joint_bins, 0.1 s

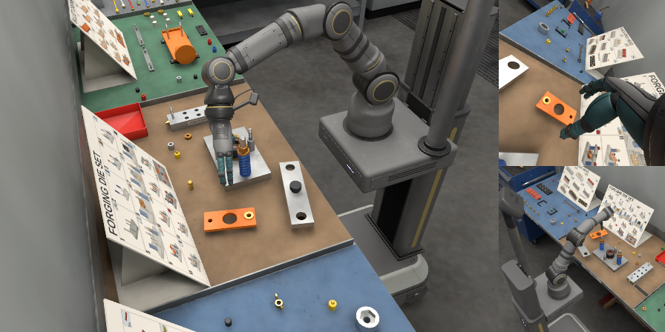R joints 6 30 21 74 24 60 -66, 547 168 152, -1 0 -100, 38 92 -1, 72, tips 13 -3 105, 20 82 106, 6 82 106. Torso joints 520. Base. Camera 707 864 825, -21 -70 -69, -94 34 -5

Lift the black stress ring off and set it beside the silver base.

139 116 126 143 135 126 123 228 128 128 128 128 128 128 128 128 128 128 128 128 128
